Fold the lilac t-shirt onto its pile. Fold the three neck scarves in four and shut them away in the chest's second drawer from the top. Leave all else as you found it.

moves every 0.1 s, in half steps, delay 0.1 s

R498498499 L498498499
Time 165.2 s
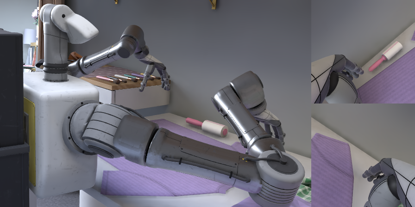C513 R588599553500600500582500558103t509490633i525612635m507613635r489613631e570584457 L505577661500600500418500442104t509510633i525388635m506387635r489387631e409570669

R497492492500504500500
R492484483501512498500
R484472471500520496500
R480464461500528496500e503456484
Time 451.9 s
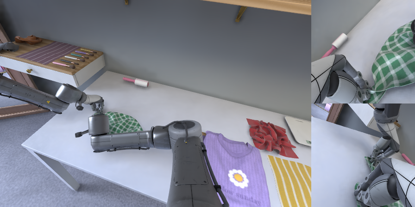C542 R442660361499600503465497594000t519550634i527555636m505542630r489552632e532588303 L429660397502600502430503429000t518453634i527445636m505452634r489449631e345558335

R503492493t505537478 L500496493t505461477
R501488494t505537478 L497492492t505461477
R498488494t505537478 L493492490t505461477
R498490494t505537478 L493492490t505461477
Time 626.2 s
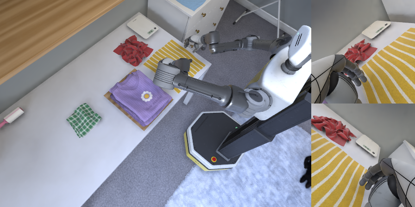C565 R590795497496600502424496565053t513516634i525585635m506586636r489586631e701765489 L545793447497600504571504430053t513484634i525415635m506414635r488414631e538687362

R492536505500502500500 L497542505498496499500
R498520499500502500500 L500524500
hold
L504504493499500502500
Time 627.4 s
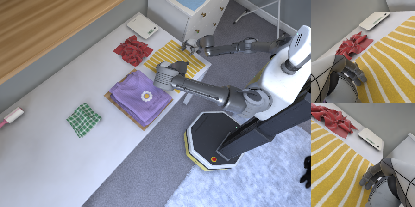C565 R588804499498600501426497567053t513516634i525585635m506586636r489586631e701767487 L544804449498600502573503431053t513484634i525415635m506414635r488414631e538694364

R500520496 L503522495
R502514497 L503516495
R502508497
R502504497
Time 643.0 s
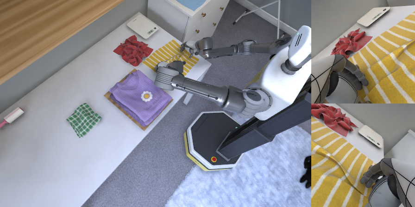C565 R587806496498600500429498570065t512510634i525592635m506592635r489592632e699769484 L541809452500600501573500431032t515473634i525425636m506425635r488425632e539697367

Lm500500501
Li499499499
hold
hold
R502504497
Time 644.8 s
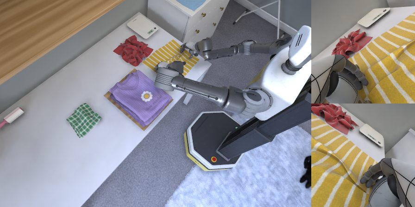C565 R587809496498600501429498570066t512509633i525592635m506592635r489592632e699769484 L541808452499600502573502431032t515473634i525425636m506425635r488425632e539698366

Lt500501500
Rt500503501i500498500m500498500r500498500
Rt501507500i500494500m500494500r500495500 Lt500502500
Rt502510500i500491500m500491500r500492500
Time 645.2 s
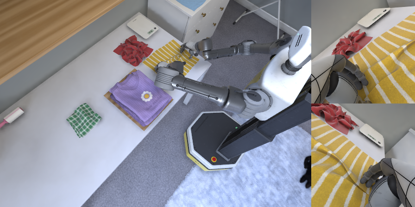C565 R587809496499600501429498570065t512510634i525591635m506592635r489592632e698770484 L541809452499600502573502431032t515473634i525425636m506425635r488425632e539697367

Rt502511500i500495500m500495500r500495500
Rt501505500i500495500m500495500r500495500
Rt501504500i500496500m500496500r500496500
Rt501504500m500496500 Lt500502500
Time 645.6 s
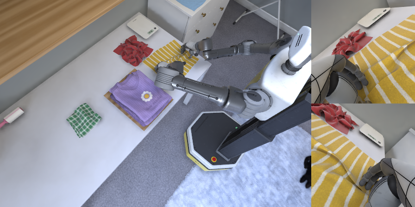C565 R587809496499600501429499570052t513515634i525583635m506584635r489585632e699770484 L541809452499600502573502431032t515473634i525425636m506425635r488425632e539697367

Rt501505500
Lt500503501
Rt501506500
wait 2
Rt501508500i500497500m500498500r500498500
Rt502522496i499489498m500494498r500494500
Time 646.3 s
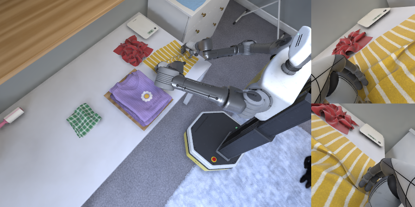C565 R587809496499600501429499570048t513516634i525580635m506580635r489581632e699769484 L541809452499600502573502431032t515473634i525425636m506425635r488425632e539697367

Rt503534492i498482496m500490497r500493500
Rt502525494i499487497r500493500
Rt499506499i500495499m500495500r500493500
R500502496500500500500t497493503i501501501r500493500
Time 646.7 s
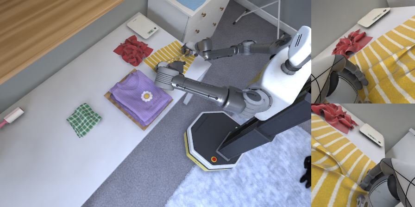C565 R587810496498600501429498570005t518545628i524564632m506570632r489573632e699770484 L541808452499600501573501431033t515474634i525425636m506425635r488425632e539697367

Rt497491504i501502502m500498502r500494500
R502504497t498492503r500495500
Rt498494502r500496500
Ri500500501m500499501r500497500
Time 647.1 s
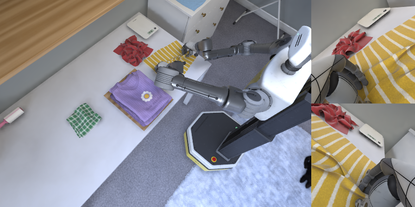C565 R587809496498600501429498570014t516537632i525566634m506568634r489565632e699770484 L541808452499600502573502431033t515473634i525425636m506425635r488425632e539697367

Rr500498500
Rr500498500 Lt500503500
Rt499496501m500499500
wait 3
Rt500505499i500496499m500497500 Lt500498500i500504500m500504500r500504500
Rt501519494i499489496m500493498 Lt501497500i500506500m500505500r500506500
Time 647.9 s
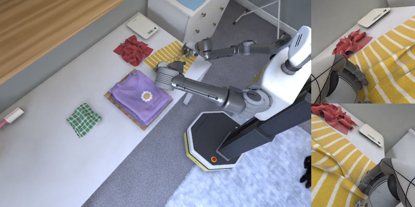C565 R587809496498600501429498570014t516535633i525565635m506566634r489562632e699770484 L541809452499600502573502431033t515474634i525425636m506425635r488425632e539697367

Rt503532486i497481492m500490496r500499500 Lt501496500i500506500m500505500r500506500
Rt503530485i497483492m500490496r500498500 Li500506500m500505500r500506500
Rt503527486i498483493 Lt501496500i500506500m500505500r500506500
Rt503527486m499491497r500498500 Lt501495500i500506500m500505500r500506500
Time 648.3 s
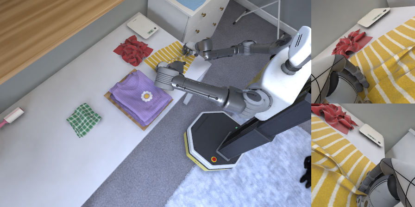C565 R587809496498600501429498570000t518545630i522560633m506560633r489561632e699770484 L541809452499600502573502431024t515472634i525433636m506432636r488433632e539697367

Rt503527486i498481492m499491497r500497500 Li500506500m500505500r500506500
Rt503528486i496480492m499490497r500497500 Lt501494500i500506500m500505500r500506500
Rt503528485i498479490r500497500 Lt501493500i500507500m500506500r500506500
Rt503528485i500477490m500491496 Lt501493500i500507500m500506500r500506499
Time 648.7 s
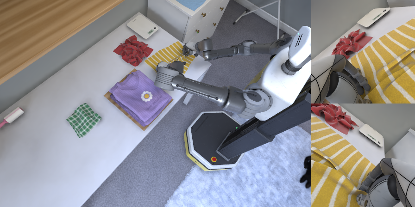C565 R587809496498600501429498570000t518547630i523561635m505558633r489557632e699770484 L541808452499600501573501431016t515471635i525440636m506438636r488441632e539697367

Rt503529485i497477490m500490496r500497500 Lt502491500i499508499m500506500r500506499
Rt503529485 Lt502490499m500506499r500505500
Rt503529484i496477489 Lt502488499m500506500
Rt503530484i496476489m500489495r500499499 Lt502488499
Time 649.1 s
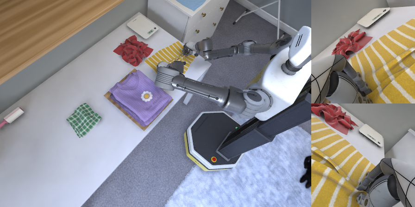C565 R587809496498600501429498570000t518547631i524560635m505558634r489554632e699770484 L541808452500600501572501431003t516466636i524449635m506446635r488448632e539697367

Rt503530484 Lt502489499i501500500
Rt503530484r500499500 Lt502487498
Rt504531483i496476488m501489495 Lt502486498m500501499
Rt504531483r500499500 Lt502483496i499503499m500503498
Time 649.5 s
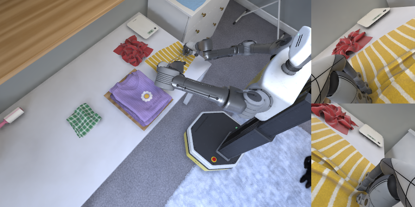C565 R587809496498600501429498570000t518546631i524559636m505557634r489553631e699770484 L541808452500600501572501431000t516464637i525449635m507448636r489448632e539697367

Rt504532483 Lt504468488i496512495m499507496
Rt504532483m499488494 Lt506455478i493520490m499512493
Rt504532482i495475488r500499500 Lt507451473i492523488m498514492
Rt504532482 Lt507452474
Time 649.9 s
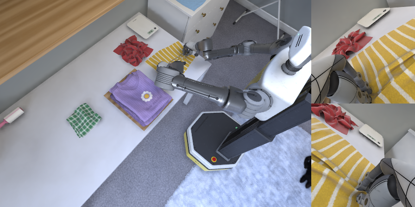C565 R587809496498600501429498570000t518547631i525559636m506557635r489553631e699770484 L541808452499600501572501431000t517460636i526448635m504449635r488449632e539697367

Rt504532482 Lt507452474
Rt504532482 Lt507453474
Rt504532482 Lt507453474
Rt504532482 Lt507453474m497512493
Rt504532482 Lt507453474
Rt504532482 Lt507453474
Rt504532482 Lt507453474
Rt504532482 Lt507453474
Rt504532482 Lt507453474
Rt504532482 Lt507453474
Rt504532482 Lt507453474
Rt504532482 Lt507453474
Rt504532482 Lt507453474
Rt504532482 Lt507453474
Rt504532482 Lt507453474
R500508496t504532482 L502508497t507453474
R499502497t504532482 L502504497t507453474
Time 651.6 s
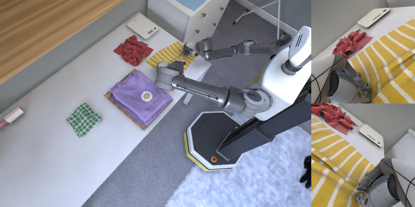C565 R587809496498600501429498570000t518546632i525559636m505557635r489552631e699770484 L541808452499600501572501431000t517459636i526448635m508449635r488449632e539697367

R501496498t504532482 L502496497t507453474
R501488498500498500500t504532482 L503488495t507453475
R502480497t504532482 L504482493t507453475
R502478497t504532482 L505482492t507453475
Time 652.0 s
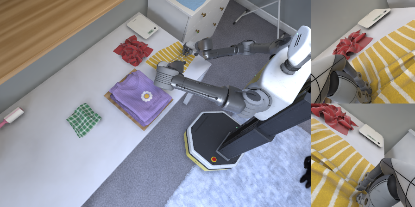C565 R587807496498600501429498570000t518547631i526559636m505556634r489552631e699769484 L541807452499600502572502431000t517459636i526448635m508449635r488449632e539696366

R501480498t504532482 L504484493t507453474e511500528
R501482498t504532482 L504486493t507453474e511498531
R501482498t504532482 L503484495t507453474
R501482498501498498500t504532482 L504486493t507453474
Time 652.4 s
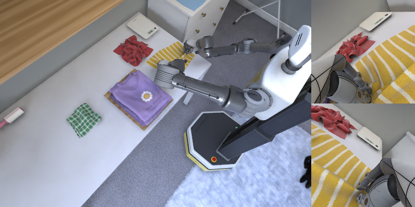C565 R587802496498600501429498570000t518547631i526559636m505556634r489552631e698767486 L541802452499600502573502431000t517460636i526448635m508448636r488449632e539691366

R499480497t504532482 L504484493t507453474
R500482496500498500500t504532482 L503484492t507453474
R502484497t504532482 L504486493t507453474
R501488498t504532482 L504492493t507453474
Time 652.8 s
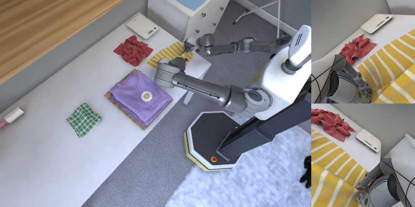C565 R587798497498600501428498569000t518547631i526559636m505556634r489552631e697766487 L541797451499600502573502431000t517460636i526448635m508448636r488449632e539688365

R501492498t504532482 L503496495t507453474
Rt504532482 Lt507453474
Rt504532482 Lt507453474
Rt504532482 Lt507453474
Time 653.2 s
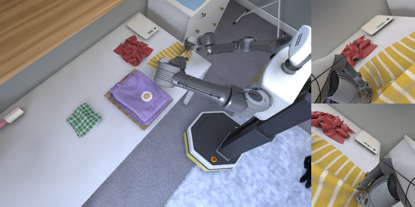C565 R587796497498600501428498569000t518547631i526559636m505556634r489552631e697765488 L541795451499600502573502431000t517460636i526448635m508448636r488449632e539686364

Rt504532482 Lt507453474
R500498496t504532482 L503500495t507453474
R500490496t504532482 L504492493t507453474
R502480497t504532482 L503482492499500502500t507453474
R503470495502500501500t504532482 L504472490501500503500t507453474e508496521
R501462494t504532482 L505466492t507453474e507490519
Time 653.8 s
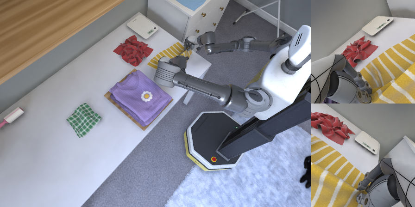C565 R587793497498600501428498569000t518547631i526559636m505556634r489552631e696765488 L542792451499600502573502431000t517459636i526448635m508448636r488449632e539684363

R502462497502500501500t504532482e459476517 L505466492499500502500t507453474e508488521
R502462497t504532482 L503466492t507453474e507488519
R502462497502500501500t504532482 L504464493499500502500t507453474e507490519
R500462496t504532482 L505466492501500503500t507453474e507490519
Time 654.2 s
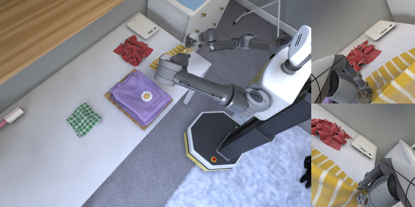C565 R587784496497600502428496569000t518547631i526559636m505556634r489552631e695762491 L542784450498600503573504431000t517459636i526448635m509448636r488449632e539677361

R501462494502498501500t504532482 L504466490t507453474e507492519
R503462492503498502500t504532482 L505466489501500503500t507453474e507492519
R503462492t504532482 L506466490501498503500t507453474
R503462492503498502500t504532482 L507466488501498503500t507453474
